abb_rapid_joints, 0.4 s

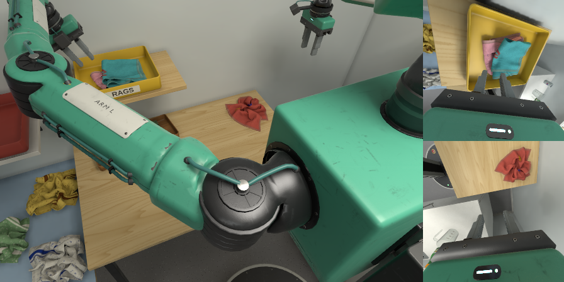R joints 100 53 -96 98 96 -91 -46, 608 -314 409, 0 0 -100, 100 0 0, 46. L joints 100 37 -101 37 121 -93 1, 772 424 443, 0 -38 -93, 1 -93 38, 30. Torso joints 904. Base. Camera -93 360 921, 62 -26 -74, -39 -92 1
T_ROB_R: MoveAbsJ [100.1,53.0,-95.6,97.5,96.0,-91.4,-45.5], vmax, fine, tool0;
T_ROB_R: g_MoveTo 45.5;
T_ROB_L: MoveAbsJ [99.7,37.5,-100.7,37.3,120.6,-92.8,0.8], vmax, fine, tool0;
T_ROB_L: g_MoveTo 29.7;
Set_torso [903.6];
Set_base [0.0,0.0,0.0];

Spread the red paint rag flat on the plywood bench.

T_ROB_R: MoveAbsJ [100.1,53.0,-95.5,97.2,96.0,-91.5,-45.8], vmax, fine, tool0;
T_ROB_L: MoveAbsJ [100.6,38.9,-100.9,42.2,119.7,-91.8,2.9], vmax, fine, tool0;
T_ROB_L: g_MoveTo 45.7;
Set_base [-0.1,-0.2,0.0];
